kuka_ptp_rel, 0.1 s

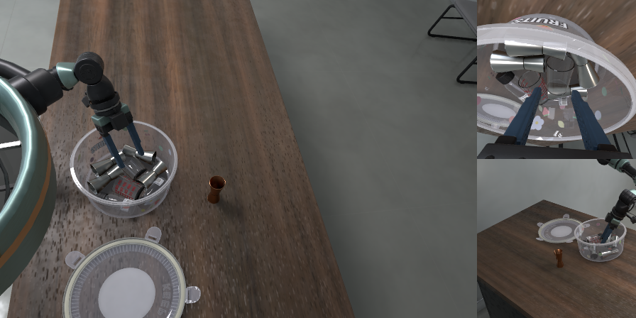R joints -49 64 74 92 91 91 -121, 497 -81 927, -7 -48 -87, 99 -14 0, 50. Torso joints 578. Camera 151 -498 1706, 55 21 -81, 56 -81 17

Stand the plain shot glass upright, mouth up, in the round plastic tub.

PTP_REL {A1 -0.23, A2 -0.42, A3 0.05, A4 -0.18, A5 -0.04, A6 -0.24, A7 0.46}
